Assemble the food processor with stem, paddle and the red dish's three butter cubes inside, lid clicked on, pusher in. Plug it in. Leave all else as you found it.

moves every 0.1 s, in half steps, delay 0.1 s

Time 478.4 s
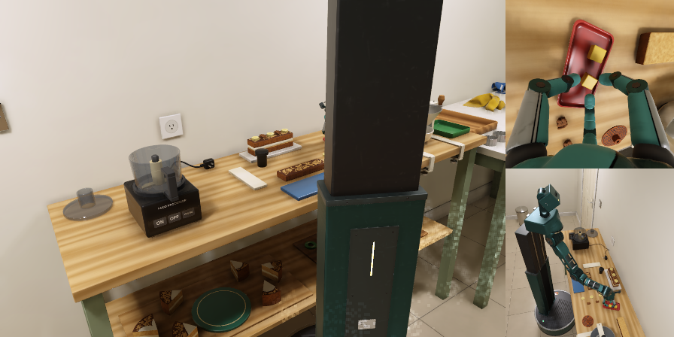C524 R581645645516595528599484499035t500474652i522513652m478513652e574588565

R502514504
hold
hold
Rt500502500i498499500m502499500
Rt500504500i496498500m504498500
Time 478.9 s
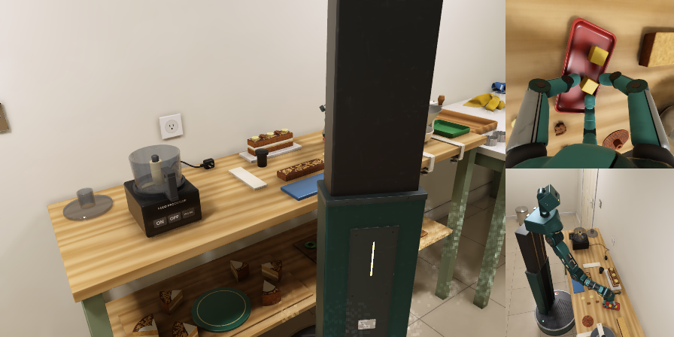C524 R582648646516595528599484499035t500474652i522513652m478513652e575587565

Rt500504500i496498500
Rt500504500i496498500m504498500
Rt500504500i496498500m504498500
Rt500504500i499500500m499500500
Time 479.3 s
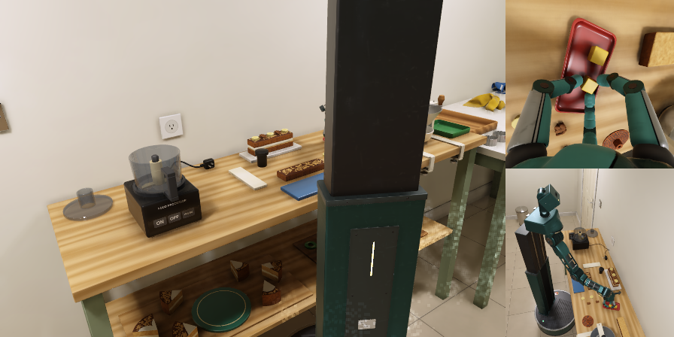C524 R582648646516595528599483499026t500479652i519511653m481511652e575587565

Rt500504500
Rt500501500i497498499m503498499
Rt500503498i492495496m509495497
Rt500504498i490494496m511494496
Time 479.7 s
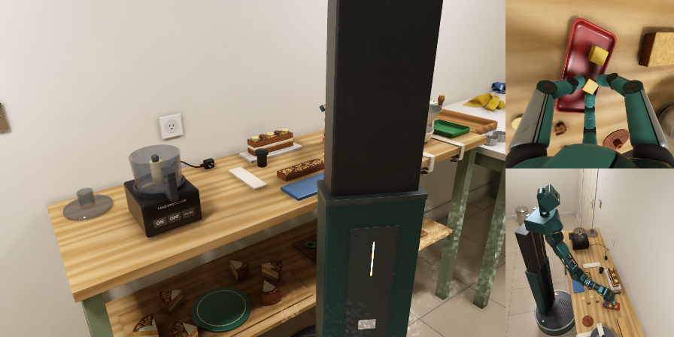C524 R582648646516595528599483499024t500482653i518510653m481511652e575587565

Ri491495496m509495496
Rt500504498
hold
Rt500504498i491495496m509495496
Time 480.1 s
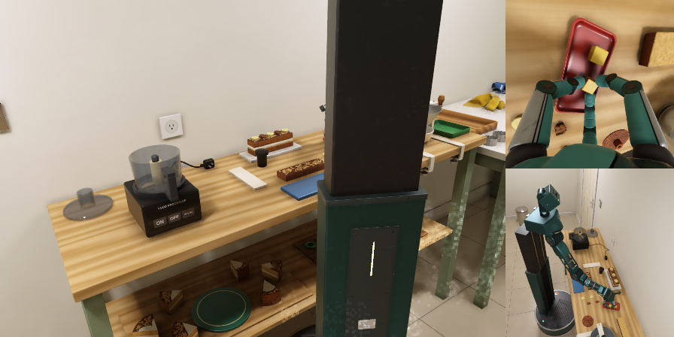C524 R582648646516595528599483499022t500482652i517510652m483510652e575587565

hold
R500496500
R497482501i491496496
R490468497502500501500i491496496
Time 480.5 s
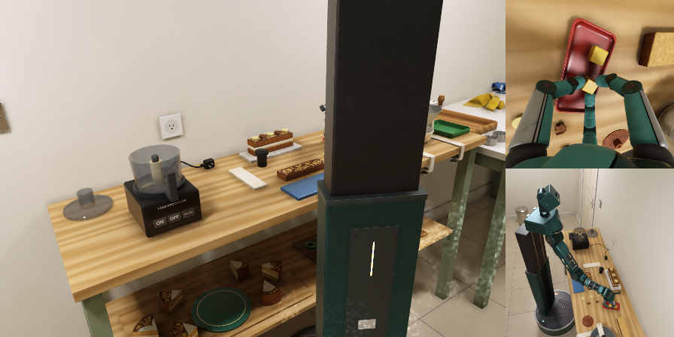C524 R582647646516595528599483499022t500482652i517510652m483510652e575587565

R469462486502496504500
R445466472504492505500
R421468460505490508500t500505498i490495495m510495495
R410468452505488508500i489495495m511494495
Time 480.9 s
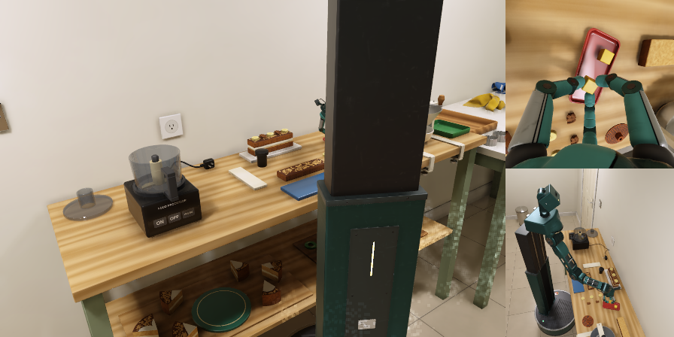C524 R571639641511594531599487503022t500483652i517510652m483510652e570592559

R406466447504486509500t500506497i488495494m512494494
R405466444505486512500i488495494m512494494
R406468442502484513500i488495495m512494495
R410468440502484513500i488495495m512494495
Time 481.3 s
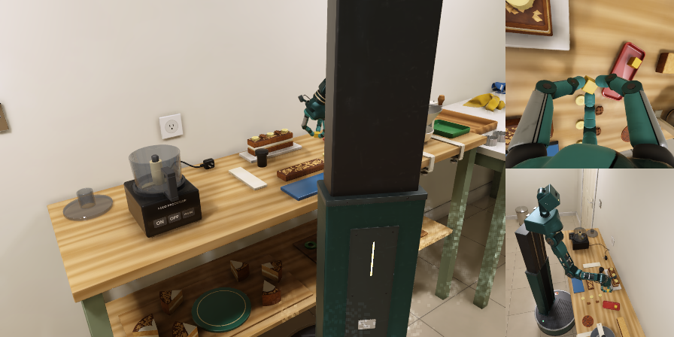C524 R551632629501594535599494513021t500483651i517510652m483510652e565597549

R411468438502484513500i488495495m512494495
R412468437499482513500i488495495m512494494
R412466437496482514500i488495495m512494494
R415464436496482514500i488495495m512494494
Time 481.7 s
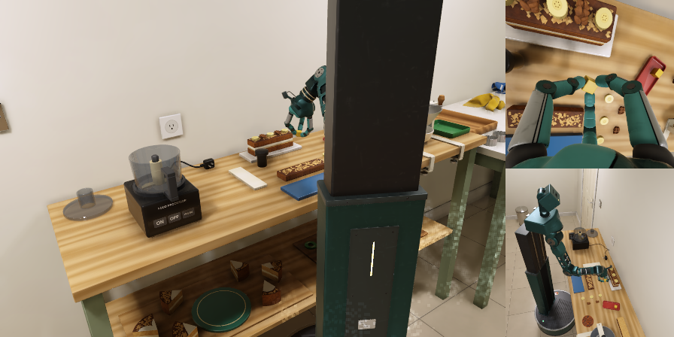C524 R535626617490593535597501524021t500483651i517510652m483510652e562600542

R415464436496480514500i488495494m512495494
R416466434494480515500i488495494m512495494
R417464432492480514500i488495494m512495494
R419464433490478513500i488496495m512495494
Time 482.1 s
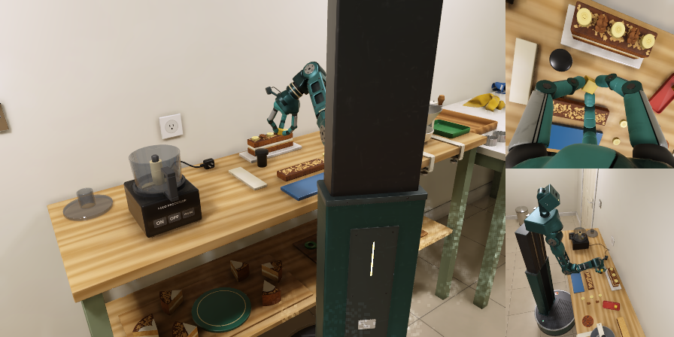C524 R517619603477593529592512536021t500483651i517510652m483510652e559601538

R418464435489478514500t500505498i488496495m512495494
R418464435487478513500i488496495m512495494
R416462434488478512500i488496495m512495494
R415462436487478511500i488496495m512495495
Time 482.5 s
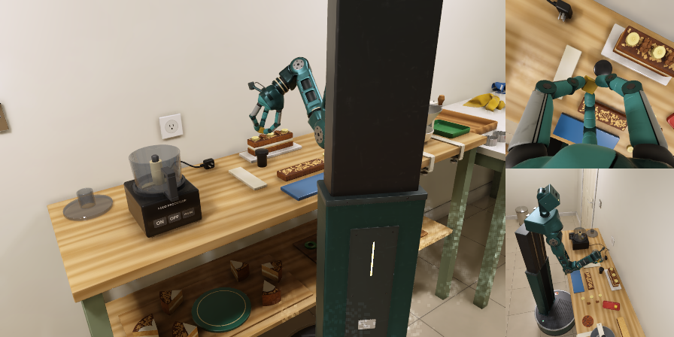C524 R499611589465592518584523549021t500483651i517510652m483510652e555601537

R413464435487480511500i488496495m512495495
R414466433487480511500i488496495m512495495
R414468433486480508500i488496495m513495494
R416468434486480508500i488496495m513495494
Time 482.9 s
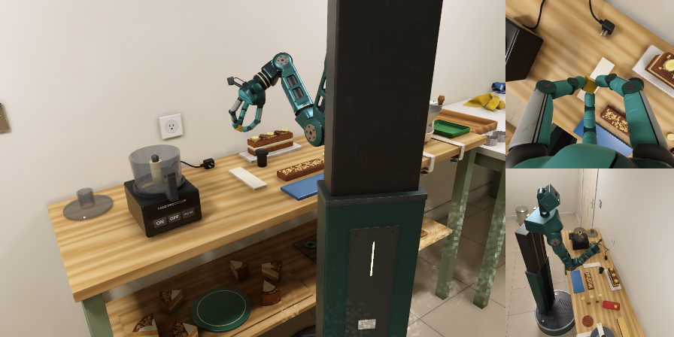C524 R482603574458590504574533558021t500483651i517510652m483510652e548599540

R415468431487480506500i488496495m513495494
R416470430485480505500i488496495m513495494
R417472428486482504500i488496495m513495494
R419474429486484504500i488496495m513495494
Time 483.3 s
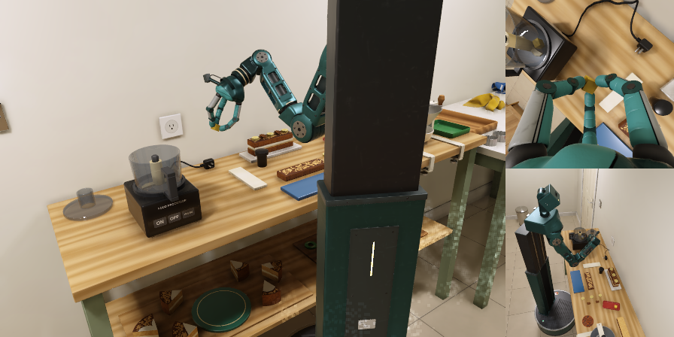C524 R464597559455589488564541564021t500483651i517510652m483510652e538596541

R419476424486484501500i487496495m513495494
R420476423487484499500i487496495m513495494
R422476419487484499500i487496495m513495494
R425478419488484500500i487496494m513495494
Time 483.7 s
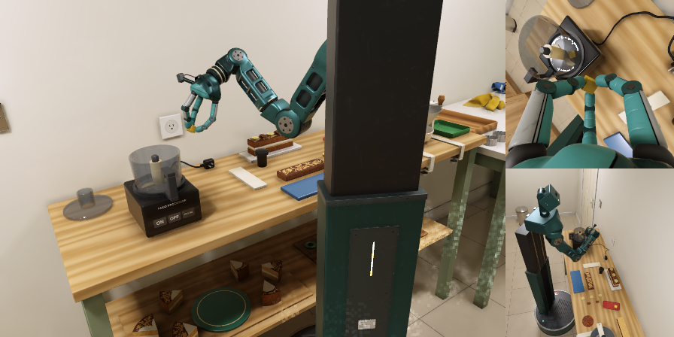C524 R447592542458587475557547567021t500483651i517510652m483510652e526592541

R426480417488486497500i487496494m513495494
R427482415489488496500i487496494m513495494
R432484411490488497500i488496495m513495494
R435486413490488497500i488497495m513495494
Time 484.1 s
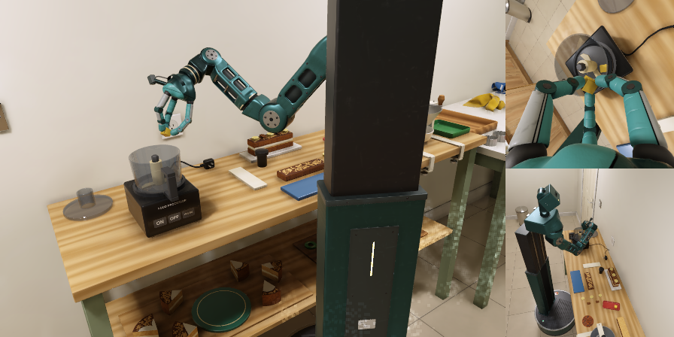C524 R430588522465586462551551569021t500483651i517510652m483510652e511584536

R445490424491490495500i488497494m513495493
R458498438493492496500i487496494m513495493
R476512462i487496495m513495494
R491520483i487497495m513495494
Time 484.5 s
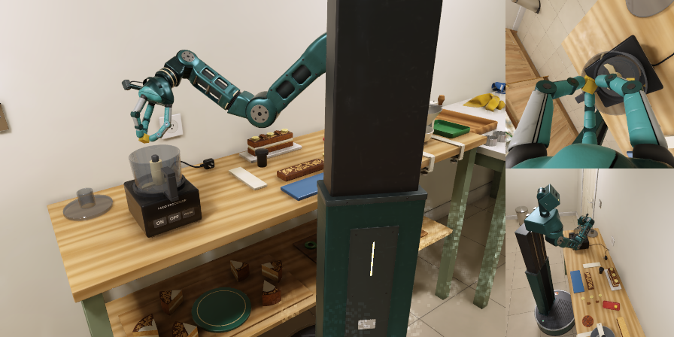C524 R422587508470585457549553570021t500483651i517510652m483510652e504579532

R499516497i487497495m513495494
Ri487496494m513495494
Ri487496494m513495494
Ri487496494m513495494
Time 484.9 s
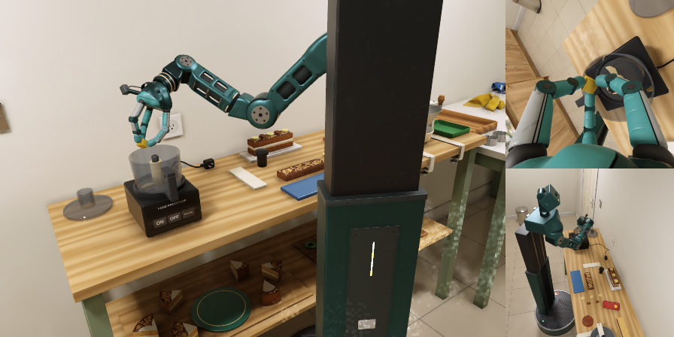C524 R421589508469585457548553569021t500483651i517510652m483510652e505579530

R500502500500498500500i487497495m513495494
R501520498i487497495m513495494
R501540498i487497494m513495494
R501556498501498498500i487497494m513495494
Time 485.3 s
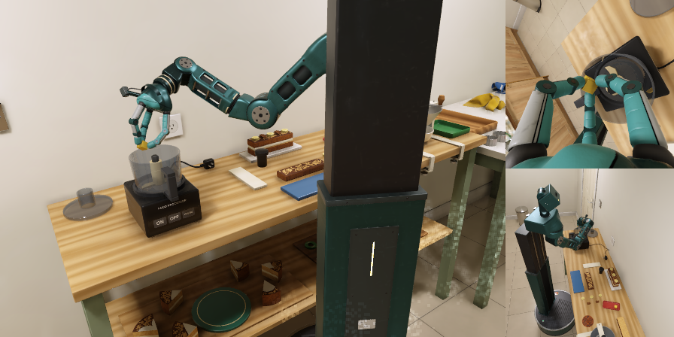C524 R421592507470585456548553570021t500483651i517510652m483510652e505580530

R501560498i487497494m513495494
R501568498500500500500t500504498i487497495m513495494
R500574500i487497495m513495494
R500568500i487497495m513495494
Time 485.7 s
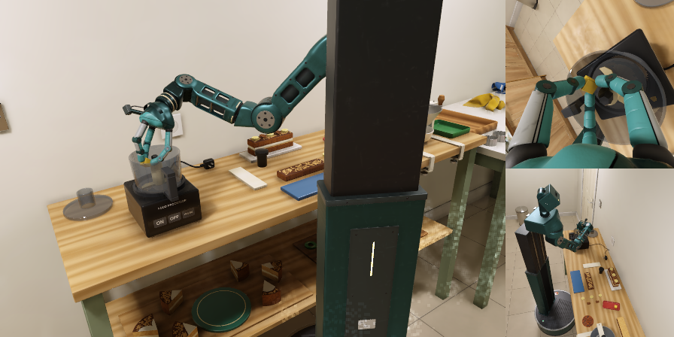C524 R421606507471585456548553570021t500483651i517510652m483510652e508583529

R500554500i487497494m513495494
R502542501i487497494m513495494
R500530500i487497495m513495494
R500516500i487497495m513495494
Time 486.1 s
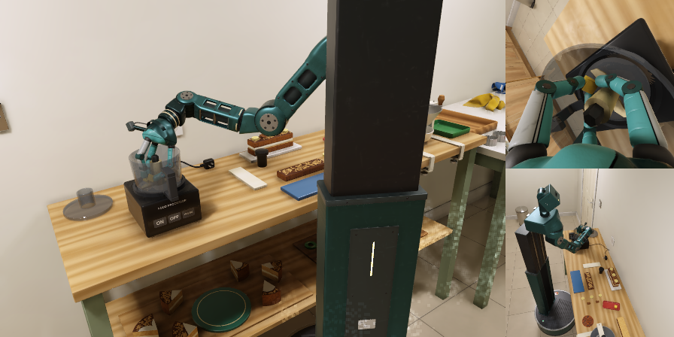C524 R421616507471585456548553570021t500483651i517510652m483510652e510585529

Ri487497494m513495494
Ri487497494m513495494
Ri487497495m513495494
Rt500503499i490498496m510497496
